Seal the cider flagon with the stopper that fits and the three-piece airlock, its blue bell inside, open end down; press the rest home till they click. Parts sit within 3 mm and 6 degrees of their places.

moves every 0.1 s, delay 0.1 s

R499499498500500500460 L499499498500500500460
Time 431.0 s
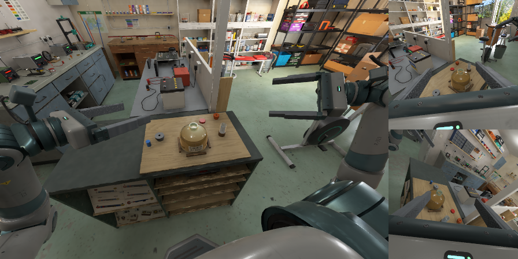C543 R564558356415529543528457586128e628615293 L448561338558528577581492442128e374617271

R497503504499502500460 L497507503498499501460
R494510513496506499460 L494518511494496503460
R490519525492511499473 L489534521489493505460
R487527536489515498500 L485548530485490507500
R485533544487518498500 L482558535482488508500
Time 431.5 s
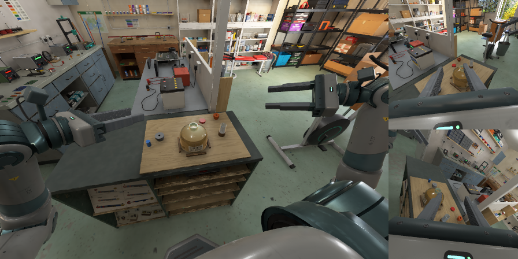C543 R562561361418532547534461586065e628616293 L446566342554535577584490446047e374617271

R484536548486520498500 L479563538480487509500
R483538549486521497500 L479565538479486510500
R483538549485521497500 L478565538479486510500
R483539549485522497500 L478566538479486510500
R484539549485522497500 L478565538479486510500
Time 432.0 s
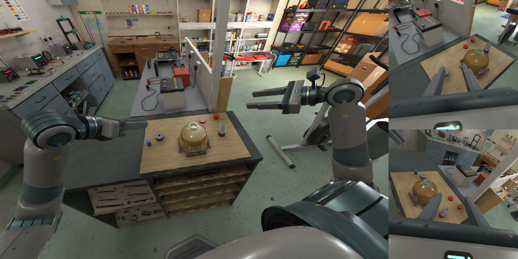C543 R556576379432545558553476581065e630612294 L439590356536559572592489464047e376617273

R484539549486522498500 L478566537479486510500e504486518
R484538549486522498500 L479565536479486510500e505484520
R484539548486522498500e489480541 L479565534480486510500e501478521
R484538548485522497500e481485546 L480564530480486510500e504479522
R484538547485521497500e470493550 L483558524482488509500e504480521
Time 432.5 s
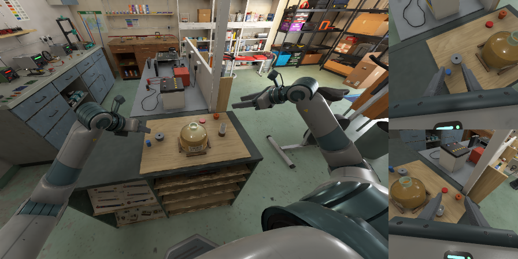C543 R550591398451559564574488567065e630604304 L432615371515581557598494483047e378613279

R484538547485521497500 L487549516485490507500e503481518
R483538547485521497500 L491534509490493505500e500485512
R483538546486522497500
R482537546486522497500 L497507500
R482537545486522497500
